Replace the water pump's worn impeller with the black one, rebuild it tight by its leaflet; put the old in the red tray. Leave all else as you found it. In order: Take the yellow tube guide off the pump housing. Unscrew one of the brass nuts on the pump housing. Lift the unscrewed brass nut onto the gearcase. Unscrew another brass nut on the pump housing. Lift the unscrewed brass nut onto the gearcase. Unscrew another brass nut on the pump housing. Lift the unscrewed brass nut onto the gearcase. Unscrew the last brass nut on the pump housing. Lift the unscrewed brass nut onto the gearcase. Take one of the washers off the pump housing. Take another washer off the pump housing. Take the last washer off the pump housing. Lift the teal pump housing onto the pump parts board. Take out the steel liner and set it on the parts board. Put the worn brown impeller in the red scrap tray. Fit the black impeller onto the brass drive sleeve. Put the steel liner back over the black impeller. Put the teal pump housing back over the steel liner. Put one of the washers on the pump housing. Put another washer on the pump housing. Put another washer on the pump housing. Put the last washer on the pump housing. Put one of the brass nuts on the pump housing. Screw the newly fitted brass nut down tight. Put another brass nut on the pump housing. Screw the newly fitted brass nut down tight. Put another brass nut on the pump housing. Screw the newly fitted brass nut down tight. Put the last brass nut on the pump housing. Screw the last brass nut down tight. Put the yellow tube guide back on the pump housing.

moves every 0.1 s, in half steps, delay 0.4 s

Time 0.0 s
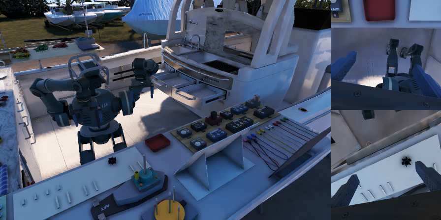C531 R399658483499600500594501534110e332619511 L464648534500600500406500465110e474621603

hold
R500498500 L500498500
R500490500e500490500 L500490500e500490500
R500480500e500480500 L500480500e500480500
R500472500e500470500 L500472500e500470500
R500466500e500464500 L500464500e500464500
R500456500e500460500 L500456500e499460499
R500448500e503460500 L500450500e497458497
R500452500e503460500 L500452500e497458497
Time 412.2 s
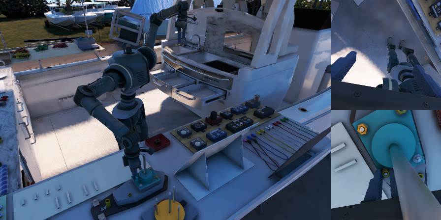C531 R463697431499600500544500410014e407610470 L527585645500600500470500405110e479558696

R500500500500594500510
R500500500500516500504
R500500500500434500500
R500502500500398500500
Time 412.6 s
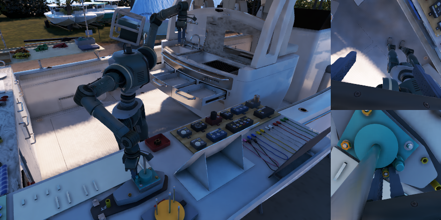C531 R463697431500600500470500405014e408609470 L527585644500600500470500405110e479558696

R500500500499390501500
R500500500499390501500
R500500500500406500491
R500500500500484500500
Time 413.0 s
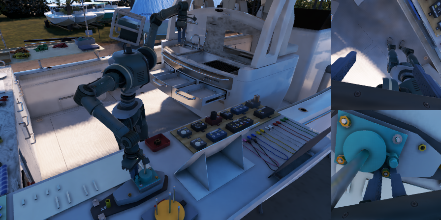C531 R463698431500600500476500403018e407609470 L527585644500600500470500405110e479558696

R499500499500566500500
R501500499500602500500
R501500499500610500500
R501500499500610500496
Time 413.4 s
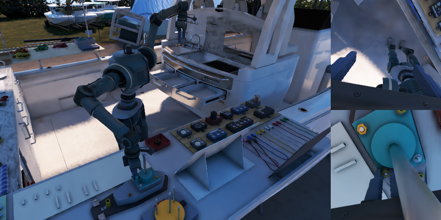C531 R462698431499600500544500410013e407610470 L527585644500600500470500405110e479558696

R501500499500594500510
R501500499499516499506
R500500500500434500500
R499500501500398500500
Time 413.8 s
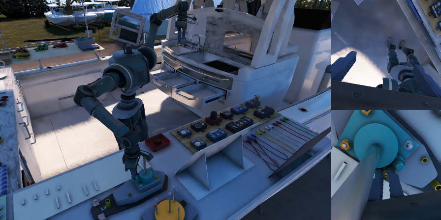C531 R462698431499600500470500404012e408610469 L527585644500600500470500405110e479558696

R500500500500390500500
R500500500500390500500
R500502500500406500491
R500502500500484500500
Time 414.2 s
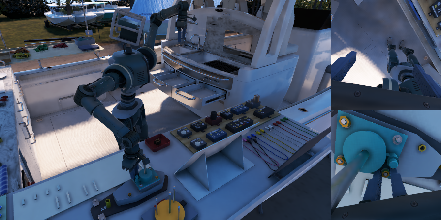C531 R463698431499600500476500403018e407610470 L527585644500600500470500405110e479558696

R501500499500566500500
R501500499500602500500
R501500499500608500496
R501500499500610500500
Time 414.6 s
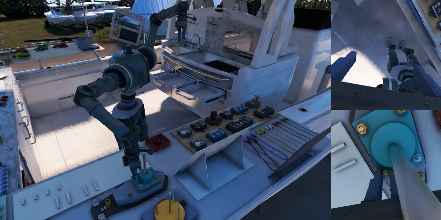C531 R462698431499600500544500410013e407610470 L527585645500600500470500405110e479558696

R501500499499602499500
R501500499499564499500
hold
hold
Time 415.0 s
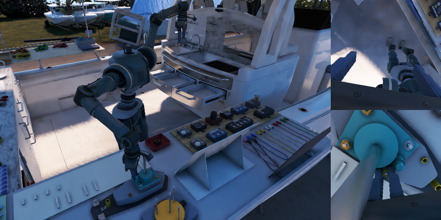C531 R462698431499600500471500404012e408610469 L527585644500600500470500405110e479558696

R501500499500500500500
hold
hold
R501500499500452500510
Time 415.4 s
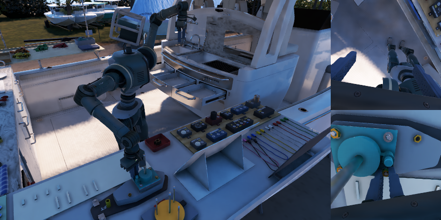C531 R462698431499600500436500423012e408609470 L527585644500600500470500405110e479558696

R501500499500406500506
R500502500500390500500
R499502501500390500500
R499500501500390500500
R503500500500406500491
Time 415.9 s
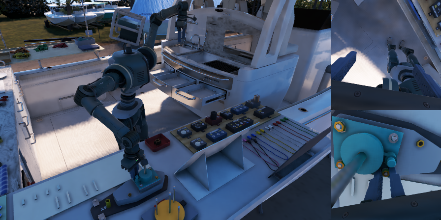C531 R463698431499600500466500406019e408610469 L527585644500600500470500405110e479558696

R501502499500484500500
R501502499500566500500
R501502499500604500500
R501502499500610500496
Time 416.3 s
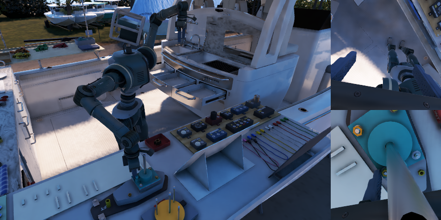C531 R462698431499600500544500410013e407610470 L527585644500600500470500405110e479558696

R501500499500610500500
R501500499499594499510
R501500499499518499506
R500502500500436500500
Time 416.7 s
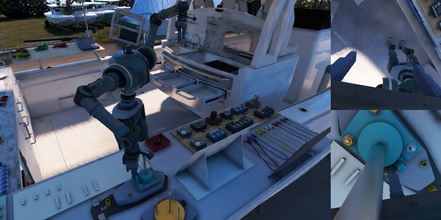C531 R462698431499600500481500402012e407610469 L527585644500600500470500405110e479558696

R500500500500398500500
R499500501500390500500
R499500501500390500500
R503500500500404500491
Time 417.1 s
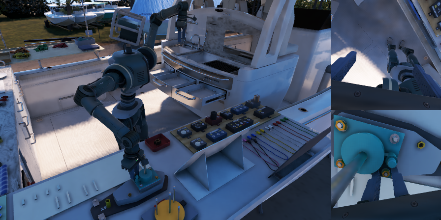C531 R463698431499600500466500406018e407610469 L527585644500600500470500405110e479558696

R501502499501482501500
R500500497500566500500
R501500499500604500500
R501500499500612500496
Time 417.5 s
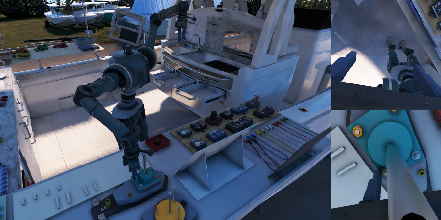C531 R463698431499600500544500410013e407610470 L527585644500600500470500405110e479558696

R501500499499612499500
R501500499499596499510
R501500499500516500506
R501500499500434500500
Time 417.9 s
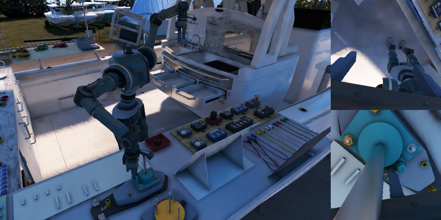C531 R462698431499600501481500402012e407610469 L527585644500600500470500405110e479558696

R500502500500398500500
R499502501500390500500
R499500501500390500500
R503502500500404500491
